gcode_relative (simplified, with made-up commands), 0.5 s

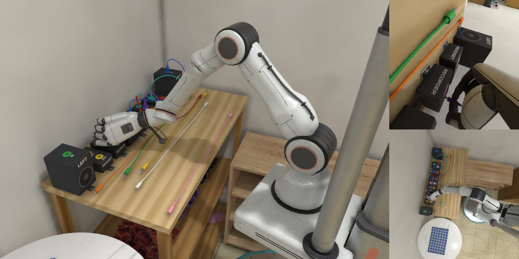R 811 166 911, 93 4 -36, -5 100 0, 0, tips 25 53 154, 26 78 157, 9 64 88, -15 61 79, -31 60 72. Base. Camera -112 773 1620, 50 -67 -55, -80 -60 1

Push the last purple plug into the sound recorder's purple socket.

G91 G1 X-3.4 Y0.1 Z-4.9 A0.0 B0.0 C0.0 S0.5
M100 (thumb) 1.3 5.1 -3.1
M100 (index) 1.5 -4.1 -2.8
M100 (middle) 0.0 -0.6 1.7
